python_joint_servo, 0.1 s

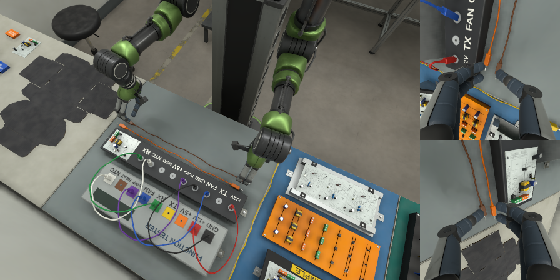R joints 6 -20 113 0 -107 1, 371 -249 68, 45 -4 -89, 89 -10 45, 20, tips 0 -19 145, 12 18 147, -12 18 147. L joints 9 -16 111 7 -112 -4, 379 236 69, 40 -9 -91, -91 -13 -39, 19, tips 0 19 145, 12 -18 147, -12 -18 147. Torso joints 738. Base. Camera 612 238 796, -37 -21 -91, -47 88 -1
right.servo_j([0.101, -0.341, 1.978, 0.007, -1.866, 0.009])
right.gripper.move(0.020)
right.move_thumb(0.000, -0.019, 0.145)
right.move_index(0.012, 0.018, 0.147)
right.move_middle(-0.012, 0.018, 0.147)
left.servo_j([0.161, -0.281, 1.935, 0.115, -1.957, -0.073])
left.gripper.move(0.019)
left.move_thumb(0.000, 0.019, 0.145)
left.move_index(0.012, -0.018, 0.147)
left.move_middle(-0.012, -0.018, 0.147)
torso.move(0.738)
base.move(0.000, 0.000, 0.000)

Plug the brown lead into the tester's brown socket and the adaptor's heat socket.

right.servo_j([0.088, -0.258, 1.877, -0.102, -1.966, -0.079])
left.servo_j([0.064, -0.245, 1.864, 0.002, -1.977, -0.050])
left.move_thumb(0.000, 0.018, 0.145)
left.move_index(0.012, -0.017, 0.147)
left.move_middle(-0.012, -0.018, 0.146)
